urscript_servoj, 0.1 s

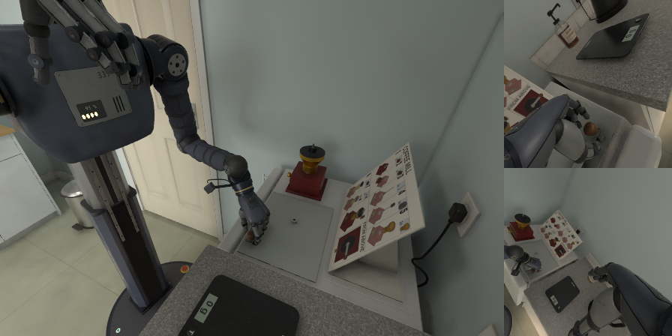R joints 117 47 -68 125 -78 87 -130, 372 -95 566, 0 0 -100, 82 57 0, 96, tips 15 -12 123, 21 106 124, 4 106 125, -13 107 122, -28 104 102. L joints -14 13 -8 116 15 -63 -6, 409 184 48, 0 -1 -100, -95 32 0, 29, tips 15 -17 124, 15 -77 125, 6 -44 75, -10 -40 66, -21 -39 60. Torso joints 876. Base. Camera 714 -215 626, -50 67 -54, 80 60 0
servoj([2.0488, 0.8178, -1.1904, 2.1857, -1.3586, 1.5216, -2.2615]) # right
rq_move(0) # right
set_thumb([0.015, -0.012, 0.123]) # right
set_index([0.021, 0.106, 0.124]) # right
set_middle([0.004, 0.106, 0.125]) # right
set_ring([-0.013, 0.107, 0.122]) # right
set_little([-0.028, 0.104, 0.102]) # right
servoj([-0.2370, 0.2346, -0.1387, 2.0205, 0.2695, -1.1030, -0.1052]) # left
rq_move(178) # left
set_thumb([0.015, -0.017, 0.124]) # left
set_index([0.015, -0.077, 0.125]) # left
set_middle([0.006, -0.044, 0.075]) # left
set_ring([-0.010, -0.040, 0.066]) # left
set_little([-0.021, -0.039, 0.060]) # left
set_torso([0.876])
set_base([0.000, 0.000, 0.0000])

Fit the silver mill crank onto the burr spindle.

servoj([-0.2370, 0.2344, -0.1381, 2.0223, 0.2688, -1.1033, -0.1049]) # left
rq_move(188) # left
set_thumb([0.015, -0.021, 0.124]) # left
set_index([0.015, -0.074, 0.125]) # left
set_ring([-0.010, -0.040, 0.067]) # left
set_base([0.000, 0.000, 0.0001])
